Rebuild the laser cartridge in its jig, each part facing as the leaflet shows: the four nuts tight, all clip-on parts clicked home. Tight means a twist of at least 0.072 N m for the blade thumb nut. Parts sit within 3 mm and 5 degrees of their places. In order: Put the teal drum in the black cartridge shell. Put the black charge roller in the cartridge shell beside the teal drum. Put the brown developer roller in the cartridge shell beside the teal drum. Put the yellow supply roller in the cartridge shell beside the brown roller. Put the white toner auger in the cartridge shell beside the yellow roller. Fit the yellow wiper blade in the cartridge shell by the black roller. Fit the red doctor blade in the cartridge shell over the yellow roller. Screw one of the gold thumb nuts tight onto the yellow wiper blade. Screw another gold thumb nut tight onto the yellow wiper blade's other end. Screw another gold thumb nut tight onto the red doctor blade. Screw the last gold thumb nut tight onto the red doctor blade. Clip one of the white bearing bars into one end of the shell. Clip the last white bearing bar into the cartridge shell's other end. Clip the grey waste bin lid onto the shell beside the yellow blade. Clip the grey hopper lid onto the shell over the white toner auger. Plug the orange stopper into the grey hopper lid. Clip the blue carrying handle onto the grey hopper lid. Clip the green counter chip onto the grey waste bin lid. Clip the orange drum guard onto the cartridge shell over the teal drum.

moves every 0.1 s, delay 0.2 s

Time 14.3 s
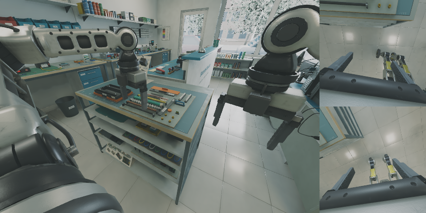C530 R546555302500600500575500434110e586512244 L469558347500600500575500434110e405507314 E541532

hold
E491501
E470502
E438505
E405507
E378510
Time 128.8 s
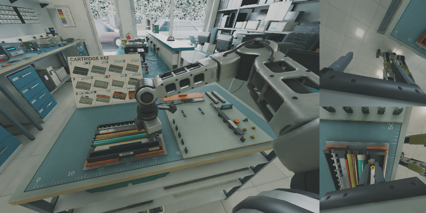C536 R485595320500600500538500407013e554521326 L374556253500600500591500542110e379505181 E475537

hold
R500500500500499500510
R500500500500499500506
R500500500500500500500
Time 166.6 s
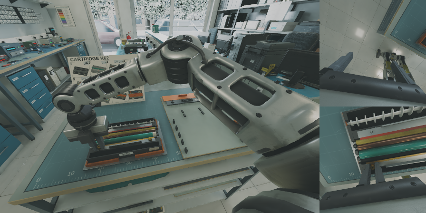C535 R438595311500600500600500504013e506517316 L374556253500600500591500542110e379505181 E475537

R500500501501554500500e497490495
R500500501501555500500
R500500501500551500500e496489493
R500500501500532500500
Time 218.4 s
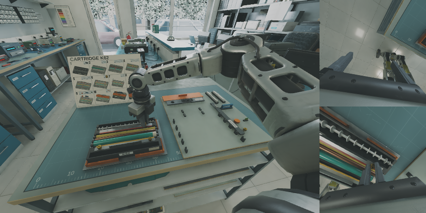C536 R477595340500600500572500570013e544518327 L374556253500600500591500542110e379505181 E475537

R500500500500555500500
R500500500500555500500e496492498
R500500500500555500500
R500500500500555499500
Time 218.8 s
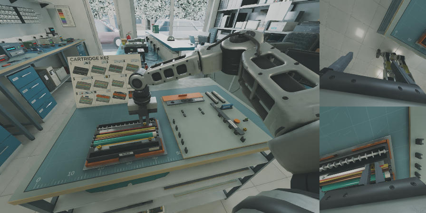C536 R477595340500600500600500495013e543516326 L375556253500600500591500542110e379505181 E475537

R500500500500555499500e495493498
R500500500500555500500
R500500500500555500500e495490497
R500500500500551500500
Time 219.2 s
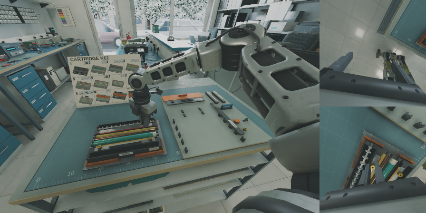C536 R477595340500600500564499423013e542513325 L375556253500600500591500542110e379505181 E475537

R500500500500532500500
hold
hold
hold
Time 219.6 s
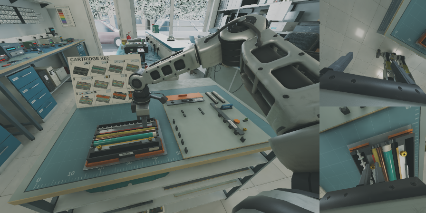C536 R477595340500600499509499400013e541510324 L375556253500600500591500542110e379505181 E475537

R500500500500500500510
R500500500500500500506
hold
hold
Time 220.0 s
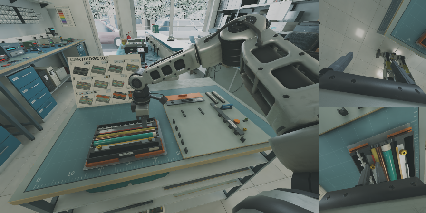C536 R477595340500600499509499400019e541510324 L375556253500600500591500542110e379506181 E475537

R500500500500488500500
R500500500500466500500
R500500501500450500500e503506502
R500500500500446500500
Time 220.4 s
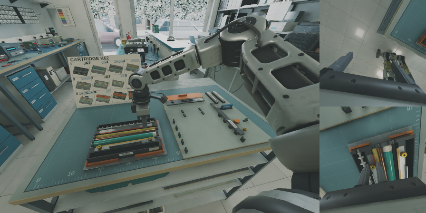C536 R477595340500600500532500405019e541512325 L375556253500600500591500542110e379506181 E475537

R500500500500445500500
R500501500500445500500e503508502
R500500501500445500500
R500499500500445500500e503505501
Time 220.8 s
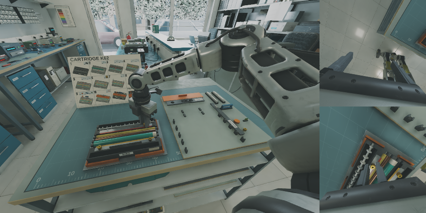C536 R477595341500600500591500459019e543515326 L375556253500600500591500542110e379505181 E475537

R500500500500445500500
R500501499500445500500
R500501500500445500500e502504501
R500500500500445500500
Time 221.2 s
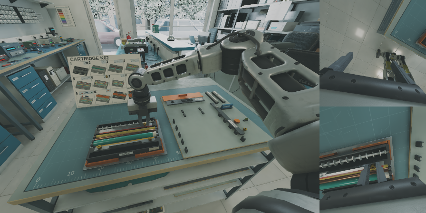C536 R477595341500600500592500540019e544518326 L375556253500600500591500542110e379505181 E475537

R500499500500445500500
R500500500500445500500e502505501
R500501500500445500500
R500500500500445500500
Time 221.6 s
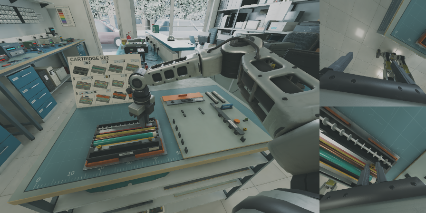C536 R477595341500600500532500595019e545520327 L374556253500600500591500542110e379505181 E475537

R500500500500446500500e500505501
R500500500500446500500
R500500500500445500500e500504501
R500500500500445500500
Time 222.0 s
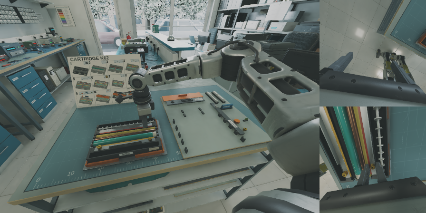C536 R477595341500600500453500588019e546522327 L375556253500600500591500542110e379505181 E475537

R500500500500445500500e500501500
R500501500500445500500
R500499500500445500500
R500500500500445500500e502502500
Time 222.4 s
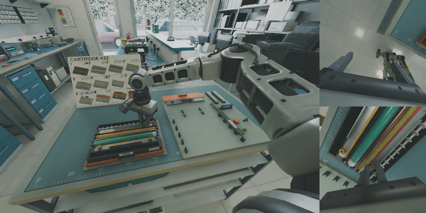C536 R477595341500600500403500525019e546524327 L375556253500600500591500542110e379505181 E475537

R500500500500445500500
R500500500500445500500
R500500500500445500500e502502500
R500500500500445500500
